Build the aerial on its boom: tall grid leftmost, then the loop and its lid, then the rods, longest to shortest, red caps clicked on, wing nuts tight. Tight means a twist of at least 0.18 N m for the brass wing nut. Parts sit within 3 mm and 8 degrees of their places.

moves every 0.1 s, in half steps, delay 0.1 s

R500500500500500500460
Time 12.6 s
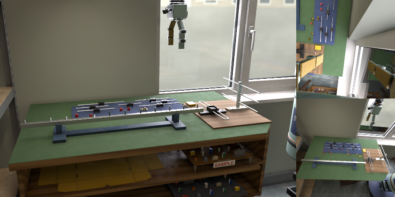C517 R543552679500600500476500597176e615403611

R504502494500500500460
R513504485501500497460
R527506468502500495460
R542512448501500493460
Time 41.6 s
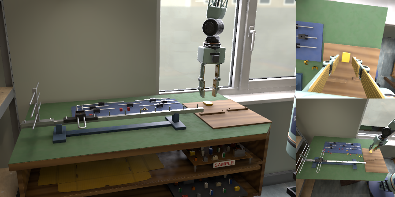C517 R583605619500600500597500524057e605405603

R500504500
hold
hold
hold
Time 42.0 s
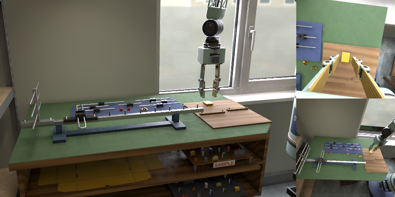C517 R583605619500600500597500524057e605406603

R502510499
R502522499
R501534497
R501536497
R500532500
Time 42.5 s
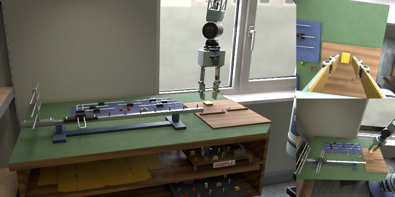C517 R583609619501600500597499524057e602409605

R500520500
hold
R500502500
hold
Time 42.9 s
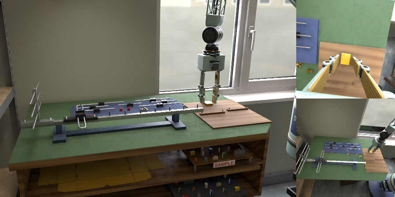C517 R583614619501600500597499524057e598413608

R500500500
R500500500500500500460
R500500500500500500460
R500500500500500500460
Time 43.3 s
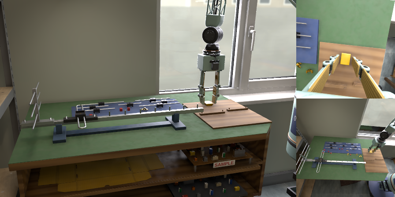C517 R583614619500600500597500524057e598413608

R500500500500500500460
R500500500500500500490
R500500500500500500490
R500498500500500500490
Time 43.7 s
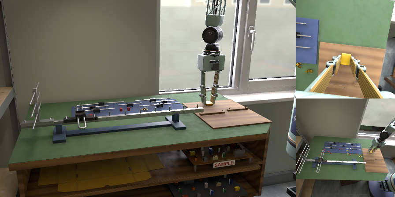C517 R583614619500600500597500524039e598413608

R497488499
R493474494
R471462480
R443460467
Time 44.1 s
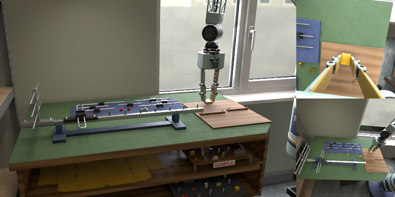C517 R582610618500600500597500524039e600411606

R416468451
R398480441498498501500
R389486434
R388486433
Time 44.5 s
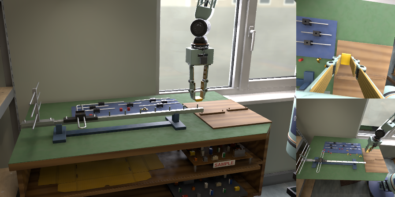C517 R564604608502600501597498524039e596407592

R388486433
R389486435
R389486434
R390486434497498503500
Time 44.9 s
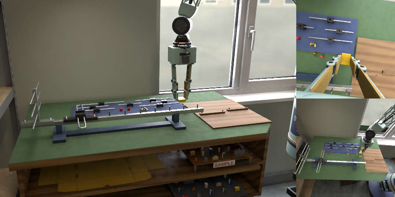C517 R543601596502600501597498524039e587409578

R390486434
R388486433
R389486434
R389488434
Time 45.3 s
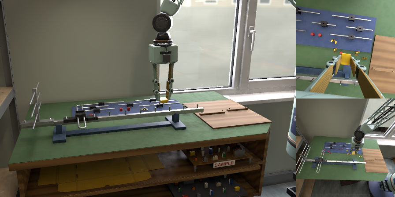C517 R517598580502600501597497525039e579413566

R389486434
R389488434
R389488435
R389488434498498505500
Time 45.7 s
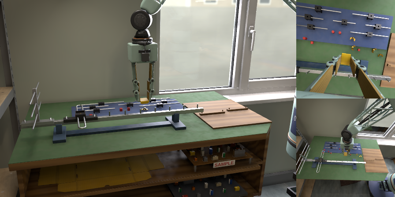C517 R494594567503600501597497525039e570420557

R389486434
R389486434
R389488436
R389490436
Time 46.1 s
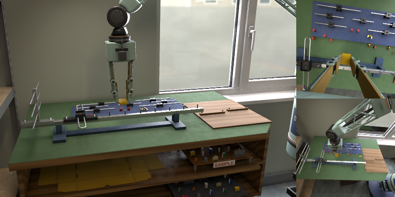C517 R471591553502600501597497526039e561430548

R389488436
R389488436
R398490441498498505500
R410492449
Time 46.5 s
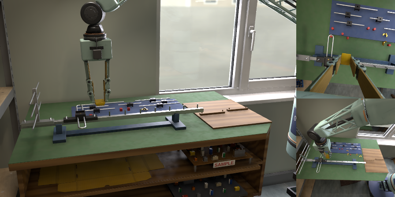C517 R448588539503600501597497526039e551445540

R426494459
R444496469
R460498479
R474500488
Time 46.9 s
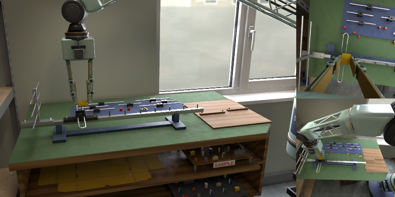C517 R435586531502600501596498527039e544459535

R487502495
R496504500
R499506503
hold
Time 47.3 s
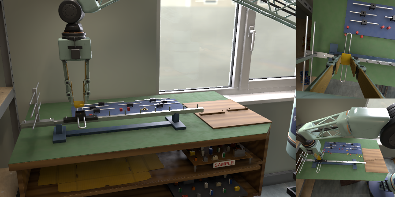C517 R432586530500600500596500527039e542462534

R500504500
hold
hold
hold
R505508491
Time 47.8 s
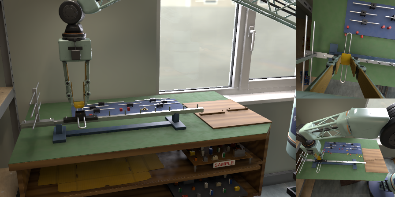C517 R431587530500600500596500527039e542462534

R508516483
R508526483
R506530489
R504534494
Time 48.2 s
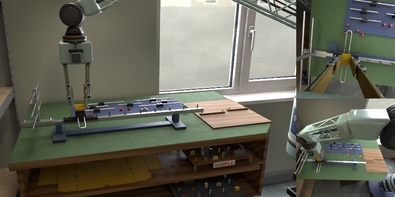C517 R433590527500600500596500527039e542462532

R501532497
R499524498
R502530499
hold
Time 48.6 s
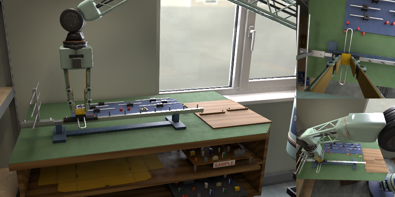C517 R433594527500600500596500527039e541465532

hold
R502518499500500500500
R502504499
R501496497
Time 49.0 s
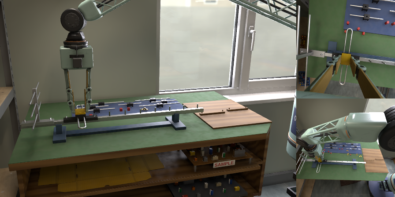C517 R433594527500600500596500527039e542464532

R501490497
hold
R500492500
R500498500
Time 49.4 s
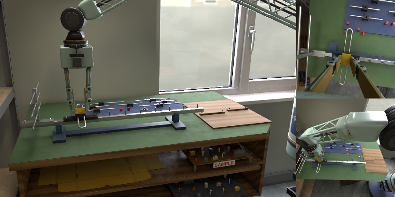C517 R433593527500600501596500526039e542463532

hold
hold
R500504500
R500510500
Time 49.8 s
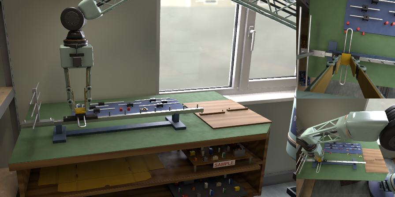C517 R433593527500600500596500527039e542463532

R500510500
hold
hold
R502502499500500500510
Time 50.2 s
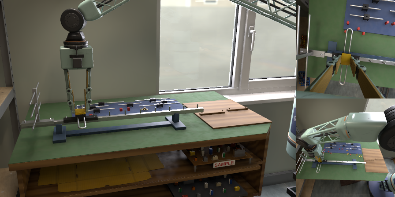C517 R433594527500600500596500527039e542464532

hold
hold
hold
R498492501
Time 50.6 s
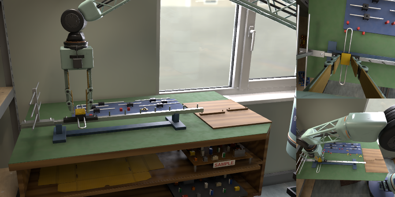C517 R433594526500600500596500527049e542463532

R499480503
R501470511500502500500
R502468523500508500500
R503478545500522500500
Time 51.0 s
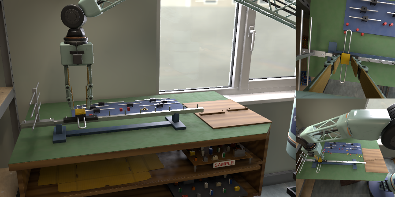C517 R433590528499600500597500525049e543461532

R506494570500540500500
R507508596499554498500
R508522613499560498500
R509526626500564500500
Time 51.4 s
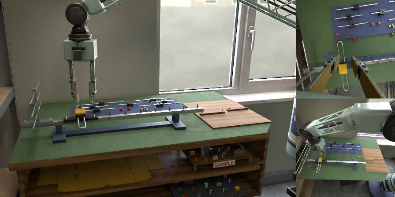C517 R434589544500600500600500494049e544459540

R510526627501566502500
R509524626500566500500
R511528625500564500500
R510528627502564499500
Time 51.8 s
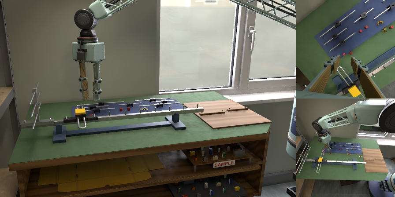C517 R436595571500600499586499448049e543461556

R510526627503564501500
R509526619503562501500
R511522610503556501500
R507520592502548499500
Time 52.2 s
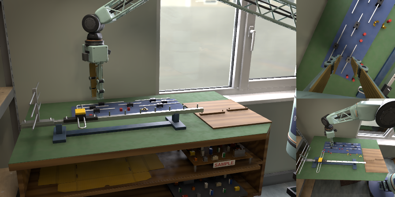C517 R439600597500600499553499415049e544467572

R505516573502538499500
R504510553503528501500
R502508534503518501500
R501506517503508501500
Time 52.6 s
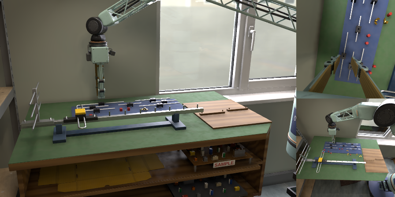C517 R440603610500600498531498405049e544472582

R499506507503502501500
hold
R500502500502500499500
hold
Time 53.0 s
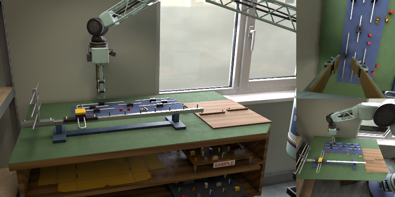C517 R440604613500600499527500404049e544473583

hold
R500510500500500500491
R500524500
R500540500
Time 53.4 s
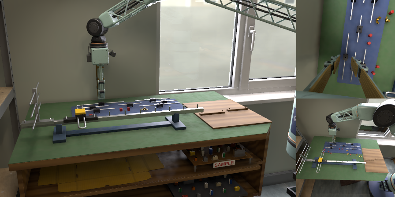C517 R440605613500600500527500404049e544473582

R500542500
R500534500
R500522500
R500510500
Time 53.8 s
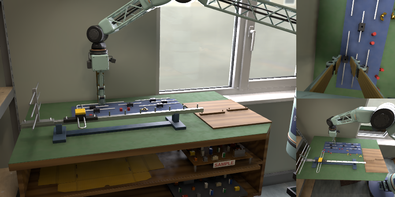C517 R440613613501600500527499404040e542478583

hold
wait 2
R500498500500500500460
hold
hold
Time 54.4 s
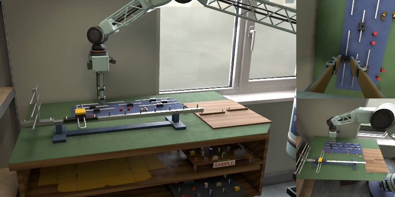C517 R440614613500600500527500404040e542478583

hold
hold
hold
R500498500
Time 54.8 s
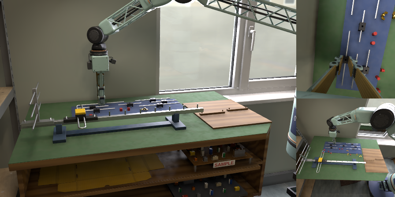C517 R440614613500600500527500404023e542478583

R500488500
R501476497
R502466490500498500500
R504464480500494500500
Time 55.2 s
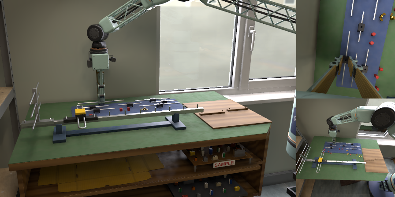C517 R440612612500600500527500404023e543477583

R508462465500480500500
R514458449501464497500
R519456427501452497500
R522454409499446498500
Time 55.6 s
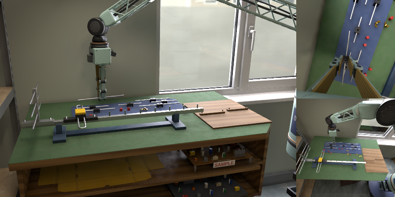C517 R442602604499600500545501411023e545467578

R524460408499448498500
R523468415499452498500
R521480420498452496500
R520482418498448496500
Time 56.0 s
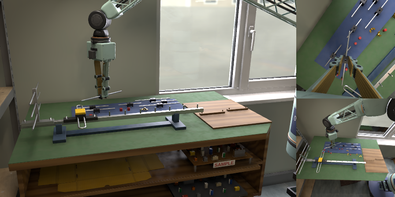C517 R447595585499600501575501433023e549453567

R522484409498444496500
R526484398499438498500
R530486392499436498500
R528488393499436498500
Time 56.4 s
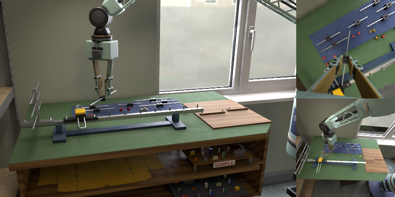C517 R452592565499600501596501471023e552446556

R526490402497442497500
R520492414497448497500
R517494431497458497500
R514496445497468497500
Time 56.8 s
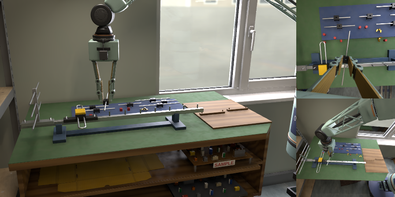C517 R457590545500600501599500512023e555439543

R510496465497478499500
R506496480497488499500
R503500492499494498500
R499504498
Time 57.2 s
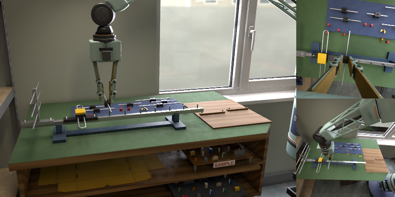C517 R459589538500600500596500527023e556437539

R500506500
R500504500
R500502500499502503500
hold
